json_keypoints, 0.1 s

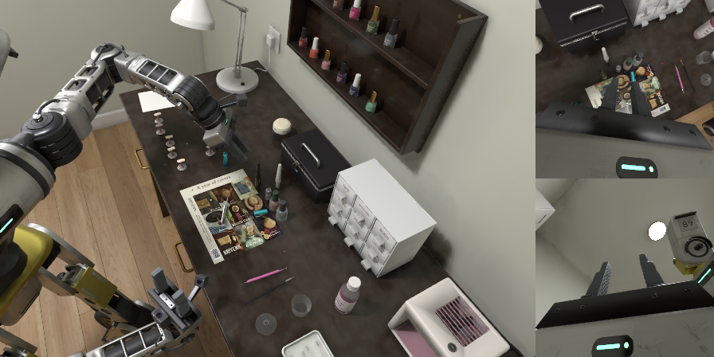R 379 50 241, 0 0 100, -90 43 0, 51. L 381 449 205, 54 13 -84, 18 -98 -3, 23. Camera 612 -190 889, -16 64 -75, 95 30 5
{"right": {"points": [379.2, 50.8, 120.9, 411.2, 35.2, 240.7, 347.6, 65.7, 241.0]}, "left": {"points": [316.9, 433.5, 305.0, 385.1, 427.8, 204.2, 377.3, 469.6, 205.5]}}

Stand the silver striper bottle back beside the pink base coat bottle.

{"right": {"points": [379.1, 50.7, 120.8, 411.3, 35.1, 240.6, 347.7, 65.6, 240.9]}, "left": {"points": [310.7, 426.2, 309.2, 380.3, 423.8, 209.2, 370.3, 465.2, 210.3]}}
